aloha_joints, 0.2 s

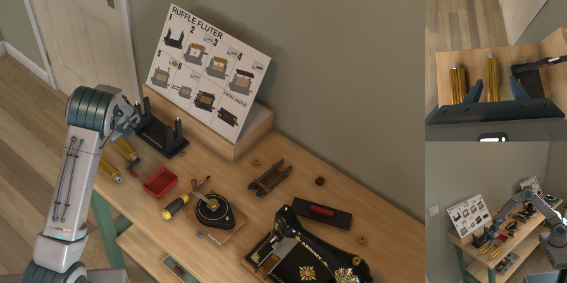R joints 24 41 14 103 31 15 94, 661 -89 85, 46 16 -87, 62 -76 18, 60. Torso joints 563. Base. Camera -454 -312 1305, 66 -4 -75, -7 -100 0
[0.426, 0.719, 0.240, 1.795, 0.539, 0.257, 1.643, 0.54, 0.563, 0.000, 0.000, 0.000]

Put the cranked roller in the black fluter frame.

[0.325, 0.750, 0.099, 1.706, 0.507, 0.447, 1.761, 0.54, 0.563, 0.000, 0.000, 0.000]
